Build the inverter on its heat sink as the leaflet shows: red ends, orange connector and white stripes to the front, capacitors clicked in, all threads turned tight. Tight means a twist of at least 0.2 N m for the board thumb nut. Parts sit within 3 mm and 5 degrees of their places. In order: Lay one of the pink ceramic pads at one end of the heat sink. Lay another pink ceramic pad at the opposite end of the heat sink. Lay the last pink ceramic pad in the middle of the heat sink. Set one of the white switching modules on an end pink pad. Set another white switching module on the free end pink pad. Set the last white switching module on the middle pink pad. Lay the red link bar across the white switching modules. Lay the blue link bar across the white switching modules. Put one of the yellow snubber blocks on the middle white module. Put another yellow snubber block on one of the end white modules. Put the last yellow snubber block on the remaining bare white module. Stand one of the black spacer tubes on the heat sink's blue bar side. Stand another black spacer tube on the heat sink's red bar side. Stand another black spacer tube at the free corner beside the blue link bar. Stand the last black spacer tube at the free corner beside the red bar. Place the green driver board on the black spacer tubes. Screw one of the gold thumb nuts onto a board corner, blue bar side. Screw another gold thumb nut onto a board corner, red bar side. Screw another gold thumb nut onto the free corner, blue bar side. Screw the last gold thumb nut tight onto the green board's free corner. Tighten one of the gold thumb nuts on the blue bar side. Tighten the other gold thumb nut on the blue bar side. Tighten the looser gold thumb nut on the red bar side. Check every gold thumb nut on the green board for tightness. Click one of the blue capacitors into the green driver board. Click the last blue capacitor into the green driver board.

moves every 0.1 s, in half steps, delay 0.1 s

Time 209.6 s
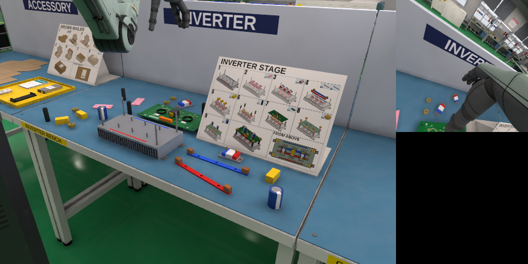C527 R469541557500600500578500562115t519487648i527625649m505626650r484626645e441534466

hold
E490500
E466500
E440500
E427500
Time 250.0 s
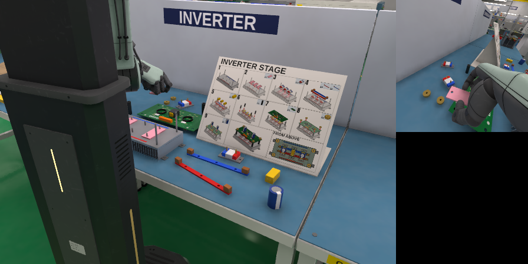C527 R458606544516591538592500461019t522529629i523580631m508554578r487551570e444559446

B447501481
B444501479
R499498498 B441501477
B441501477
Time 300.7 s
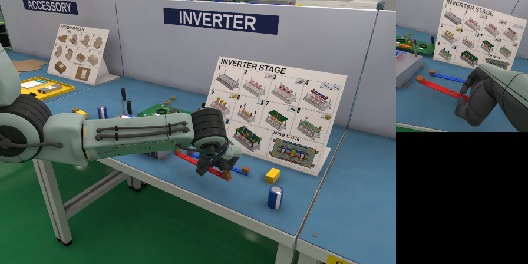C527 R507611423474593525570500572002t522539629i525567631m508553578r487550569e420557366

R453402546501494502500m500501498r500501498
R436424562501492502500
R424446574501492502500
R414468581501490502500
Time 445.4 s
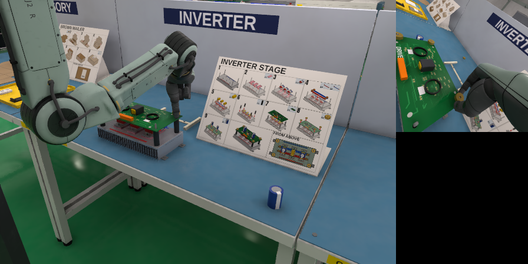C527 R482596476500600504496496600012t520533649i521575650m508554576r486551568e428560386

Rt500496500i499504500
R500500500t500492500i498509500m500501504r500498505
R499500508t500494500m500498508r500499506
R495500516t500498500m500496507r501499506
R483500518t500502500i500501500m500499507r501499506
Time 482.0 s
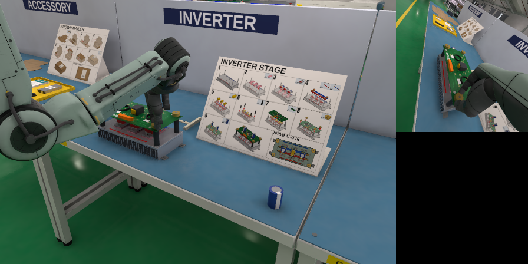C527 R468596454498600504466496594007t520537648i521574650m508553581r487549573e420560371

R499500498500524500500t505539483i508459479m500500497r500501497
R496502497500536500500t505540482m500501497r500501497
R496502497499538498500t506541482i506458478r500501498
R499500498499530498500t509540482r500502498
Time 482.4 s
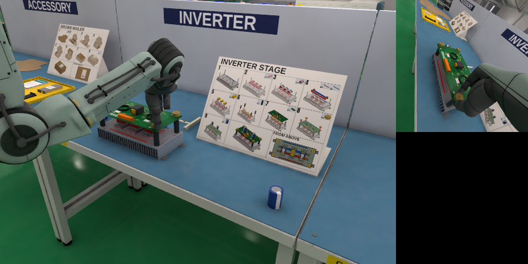C527 R468596454499600504484496599006t516538648i522573650m508554577r487550569e415560366

Rm500500499
R502502499502504499500
hold
Rt512540482
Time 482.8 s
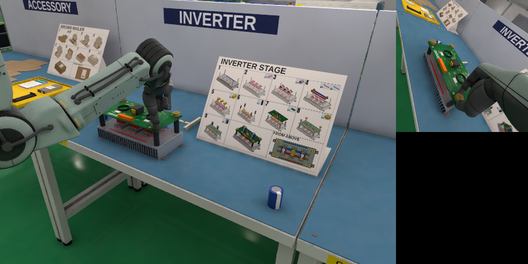C527 R468596454500600505494495600006t515538648i522573650m508554576r487552567e413560364

R502502499500510500500
R504502498498526501500
R504502498498534501500
R501502497500538500500
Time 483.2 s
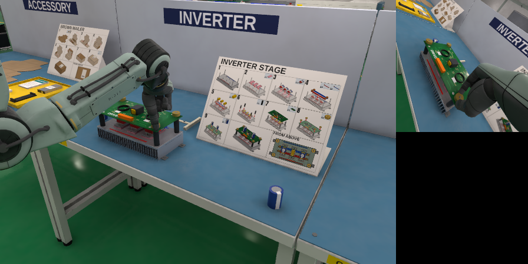C527 R468596454500600504506496600007t517538648i522573650m508554576r487552567e410560362

R501502497502530499500
R502502499502516499500
Rt512540482
hold
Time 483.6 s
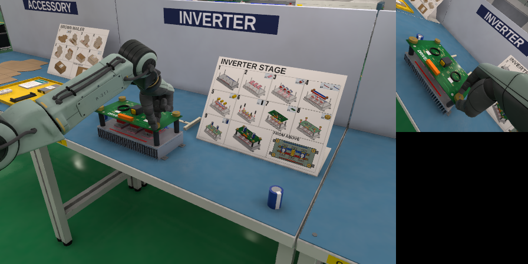C527 R468596454501600505523495597007t517538648i522573650m508554576r487552567e408559359

hold
R501502497500516500500
R499502498498534501500
R499502498497540499500
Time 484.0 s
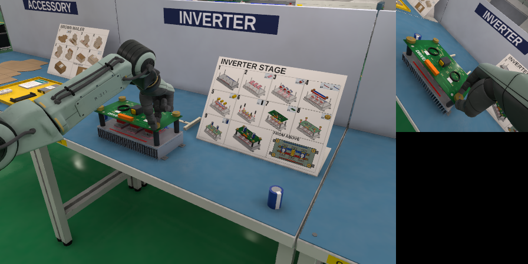C527 R468596453501600505532495595007t518538648i522573650m508554576r487552567e407559357

R501502497499536498500t513541481i508459479
R501502497502522499500
hold
hold
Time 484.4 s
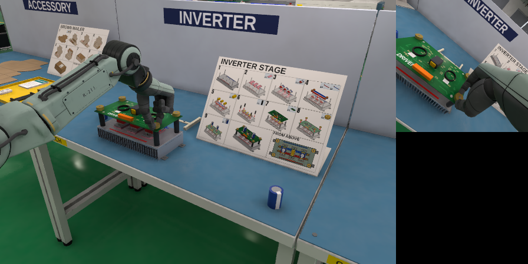C527 R468596453502600504550495586007t519537648i521573650m508554576r487552567e406559355

R500502500498518501500
R500502500498534501500
R499502498500540500500
R499502498499538498500
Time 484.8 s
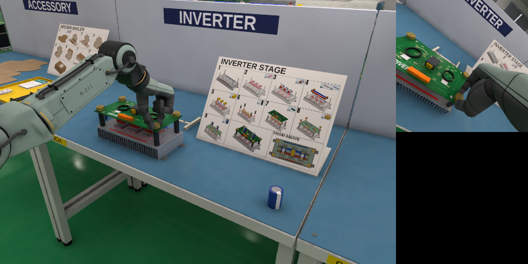C527 R468596453502600503563496577007t519537648i521573650m508554576r487552567e407559354

R500502500499524498500
hold
hold
Rt511532487i506468486
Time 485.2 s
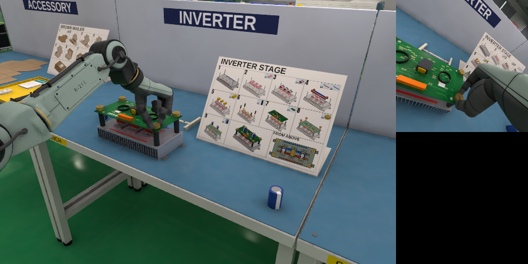C527 R468596453503600503573495568007t517537648i521573650m508554576r487552567e408559353

Rt504511497i502489497
Rt500499500i499500500
Ri499501500
hold
R500498500t501500500i500500499
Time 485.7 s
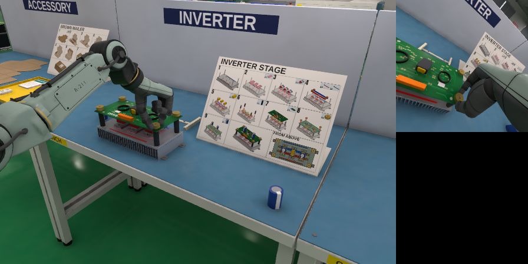C527 R468596453503600503573495568011t517535648i521576651m508554576r487552567e408559353

R501480502500496500500t501498500i500502500
R503462507500490500500t501494500i499506499m500499503r500498503
R509462514500478500500t502492500i499509499m500499505r500497507
R513476518501468502500i499507500m500499509r500497509
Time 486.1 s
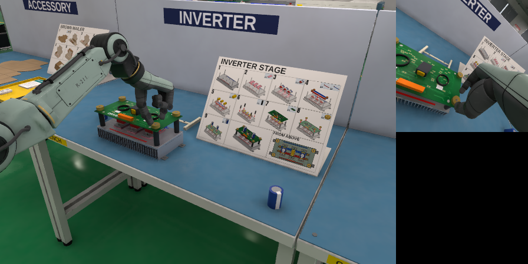C527 R469590455503600503567496574018t518530648i520581650m508553578r487550571e409559356

R515484522501464502500m500499508r500499507
R516490524500462500500m500501505r500500505
R516492525500460500500m500500503r500500503
R518496525500458500500t500500501m500500503
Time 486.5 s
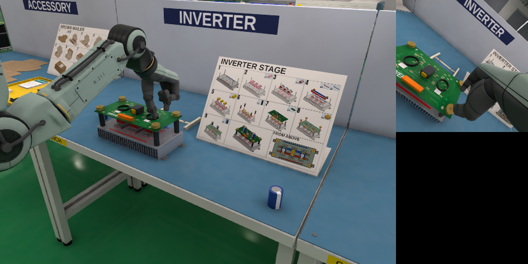C527 R472588460502600504543496590023t519527648i520586650m508553586r487549579e413560364

R518498525500454500500m500500503r500500501
R517498527500454500500
R518500529501452502500
R521502530501448502500
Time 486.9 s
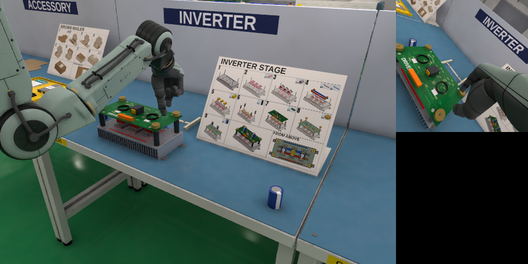C527 R476587466500600504508496600023t519527649i520586650m508552589r487548580e422559374

R522504532500446500500
R522508532500446500500
R520514528500450500500
R516520525500458500500
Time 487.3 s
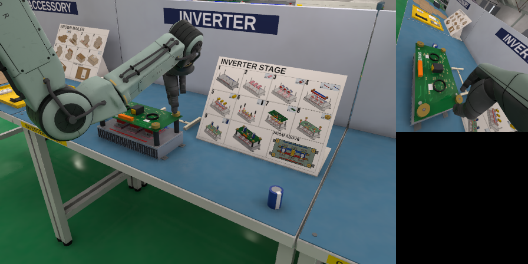C527 R481589473499600504467496594023t519527649i520586650m508552589r487549580e436555386

R510532517500472500500
R505538506500486500500
R501524502
R500506500
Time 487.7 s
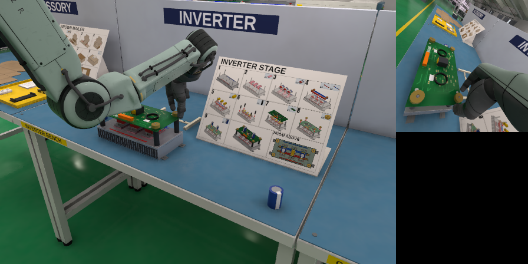C527 R482596475498600503454496589023t519527649i520586650m508552589r487549580e440553390

hold
hold
Rt500503500i500497500
Rt501506500i501494500
R501500502t501506500
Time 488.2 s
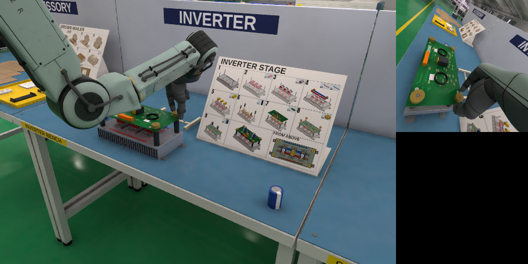C527 R482596475498600504455496589019t519530649i520583650m508552589r487549580e440554390

Rt500506500i500494500
Rt500505500i500494500
Rt500505500i501494500
Rt500501500i500498500
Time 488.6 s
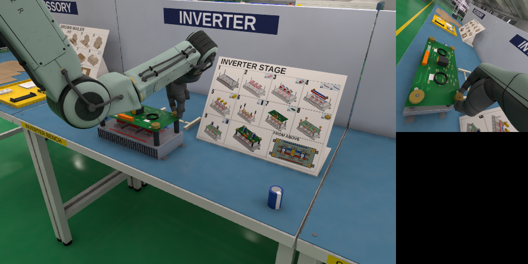C527 R482596475498600504455496589011t520535650i521577651m508552589r487549580e440553390

Rt500508498i501492498m500500499r500500499
Rt501516495i502484495m500500496r500500496
Rt502521493i504479493
Rm500500496r500500496
Rt502521494i503479493m500500496r500500497
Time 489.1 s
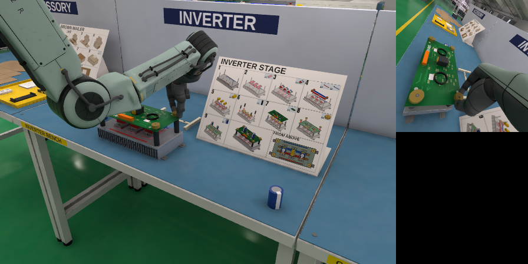C527 R482596475498600504455496589008t519537648i522575650m508553585r487549575e440553390

Rm500500496r500500497
Rm500500496r500501497
hold
Rt503521493m500500496r500501497
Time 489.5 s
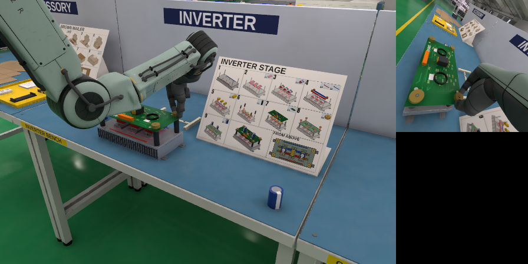C527 R482596475498600504455496589008t519537649i521575650m508553580r487549572e440553390

hold
R499498498m500501497r500501497
hold
hold
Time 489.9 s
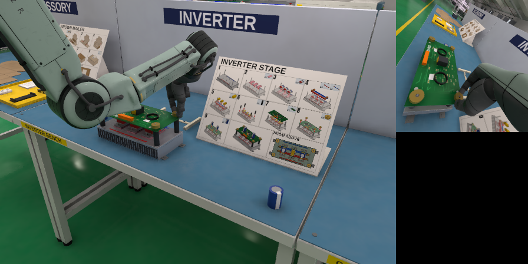C527 R482596475498600504455496589008t519537649i521575650m508554576r487551568e440554390

R496500497500516500500t505531488i506468487r500501500
R496502497500532500500t506541482i508459480
R494502496500538500500t507542481i509459479
R492502497500536500500t509541481i508458479
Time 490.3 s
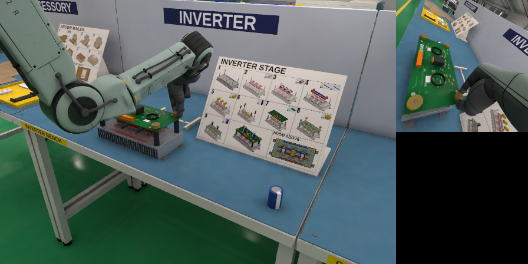C527 R483596475499600504473496596004t515540648i521574650m508554576r487551568e435555386

R492500497500522500500r500500499
Rt514539482i508460479
hold
hold
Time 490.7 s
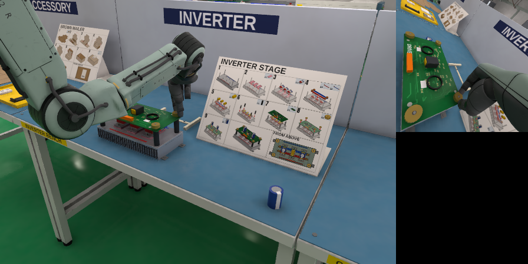C527 R483596476500600504483496598002t512542647i522573650m508554576r487551567e433556384

R491502495500508500500t517538482
R489502496500516500500
R488502497499518503500
R488502497499516503500t519538482
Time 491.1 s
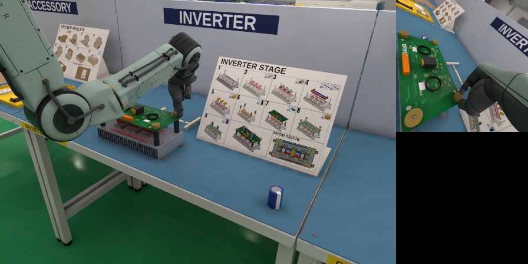C527 R483596476500600505492495600002t511542647i522573650m508554576r487551567e431557383

R488502497500510500500
R488502497
hold
R488502497499500503500t520538482i508461480
